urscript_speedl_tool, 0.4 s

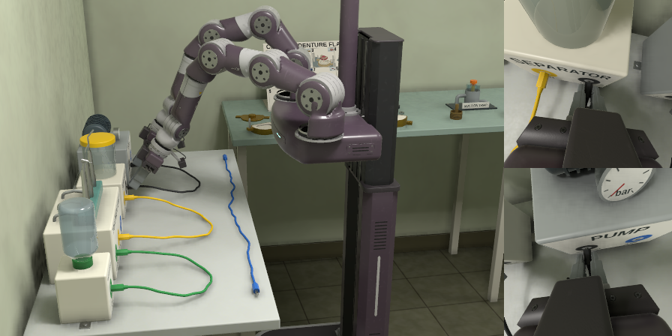R -395 781 2109, -59 81 -7, -12 1 99, 14. L -374 781 1916, -61 79 -8, -13 0 99, 14. Base. Camera 843, -1 36 93, 100 2 0

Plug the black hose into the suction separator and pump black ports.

speedl(in_tool([0.008, 0.000, 0.004, -0.01, 0.02, 0.00]), a=5) # right
rq_move(254) # right
speedl(in_tool([0.009, 0.000, 0.007, 0.00, 0.03, 0.00]), a=5) # left
rq_move(255) # left
set_base([0.000, 0.000, 0.000])
